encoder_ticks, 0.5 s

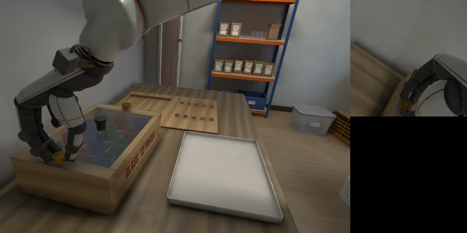R joints 5 38 73 -17 37 4, 841 -63 124, 0 1 -100, 97 -22 0, 18, tips 17 47 175, 34 85 177, 8 87 176, -14 60 80, -31 59 73. Torso joints 475. Base. Camera 632 285 376, -4 -91 -42, -100 2 6
2106,2485,2877,1853,2473,2089,18,17,47,175,34,85,177,8,87,176,-14,60,80,-31,59,73,475,0,0,2048

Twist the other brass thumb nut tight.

2086,2485,2877,1721,2499,2283,2,29,79,163,31,73,172,8,73,170,-14,62,80,-30,59,73,475,0,0,2048
